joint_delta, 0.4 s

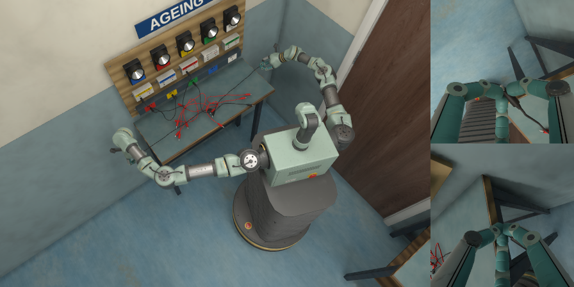R joints 90 18 -123 40 -28 46 -81, 755 -102 823, 40 61 -68, -37 -57 -73, 0, tips 0 -5 149, 4 4 148, -5 4 148. L joints 122 93 -114 65 -136 119 -48, 285 741 873, 0 0 -100, 94 35 0, 5, tips 0 15 131, 5 -4 131, -8 -5 132. Torso joints 264. Base. Camera -445 446 2298, 45 -8 -89, -24 -97 -3

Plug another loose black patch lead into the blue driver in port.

R500500500501500500500543t500529480i468480471m531482473 L499497500492501497495495t500482484i498514493m509515487 B500500500
